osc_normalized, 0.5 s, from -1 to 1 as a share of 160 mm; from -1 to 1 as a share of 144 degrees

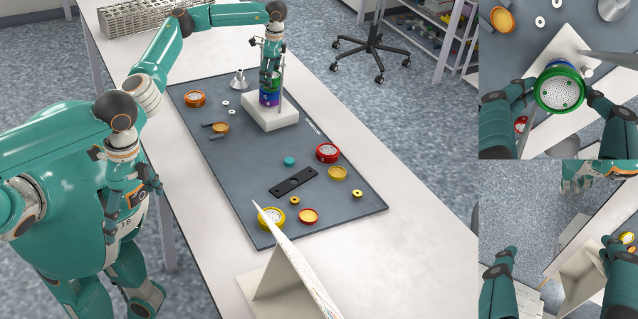R 319 -191 367, 0 0 -100, 1 100 0, 126, tips 0 -75 146, 12 74 147, -12 74 147. L 244 685 164, -1 -1 -100, -4 100 -1, 68, tips 0 45 146, 12 -40 147, -12 -40 147. Base. Camera 805 -742 1108, -32 69 -65, 90 44 1

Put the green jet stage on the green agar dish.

[0.000, 0.000, 0.000, 0.000, 0.000, 0.000, -1.00, 0.000, 0.000, 0.000, 0.000, 0.000, 0.000, 0.000, 0.000, 0.000, -0.005, -0.004, -0.113, 0.002, -0.004, 0.000, 0.15, 0.000, 0.000, 0.000, 0.000, 0.000, 0.000, 0.000, 0.000, 0.000, 0.000, 0.000, 0.000]
